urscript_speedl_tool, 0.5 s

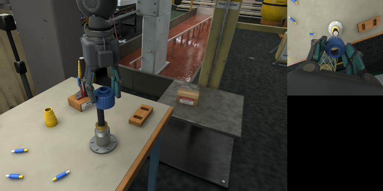R -100 280 462, -1 100 0, 90 1 44, 57. Camera 513, 2 53 85, 100 -4 0

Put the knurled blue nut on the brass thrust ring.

speedl(in_tool([0.061, -0.014, 0.060, 0.00, 0.00, -0.02]), a=5)
rq_move(146)
